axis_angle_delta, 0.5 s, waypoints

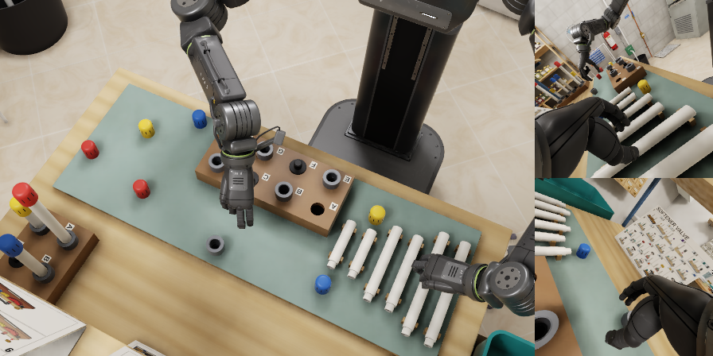R 607 -119 111, -1 -1 -100, 91 42 -1, 49, tips 12 8 105, 20 70 106, 5 70 106, -9 34 53, -19 33 49. L 561 263 85, -11 -9 -99, 0 100 -9, 31, tips 12 -17 105, 20 -61 105, 5 -61 105, -8 -34 55, -18 -33 50. Base. Camera 996 155 1155, -40 -23 -89, -45 89 -3

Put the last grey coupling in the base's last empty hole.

right position: 7.6 -3.8 -1.3; rotation: 0.05 -0.07 1.00 4.4; gripper: 4.9; thumb: 0.0 0.0 0.0; index: 0.0 0.1 0.0; middle: 0.0 0.0 0.0; ring: 0.0 0.0 0.2; little: 0.0 0.0 0.1
left position: 0.0 0.0 0.0; gripper: 3.1; thumb: 0.0 0.0 0.0; middle: 0.0 0.0 0.0; ring: 0.0 0.0 0.0; little: 0.0 0.0 0.0
base: 0.0 0.0 0.0
